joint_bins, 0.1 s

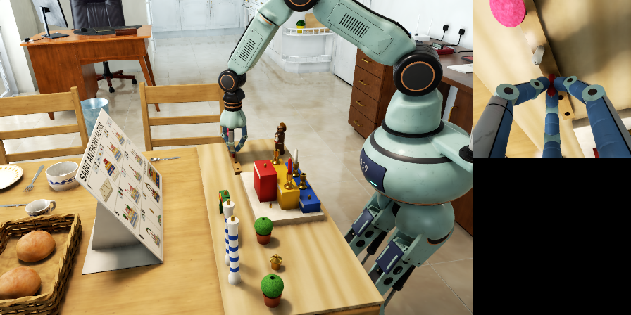R joints 30 46 95 7 33 -165, 444 -270 60, 1 0 -100, -63 77 -1, 7, tips 0 -12 147, 10 5 148, -9 5 148. Torso joints 284. Base. Camera 636 922 663, -15 -87 -47, -98 18 -2

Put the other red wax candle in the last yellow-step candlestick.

128 128 128 128 128 128 0 128 131 127 124 126 127 131 127 125 128 128 128 128
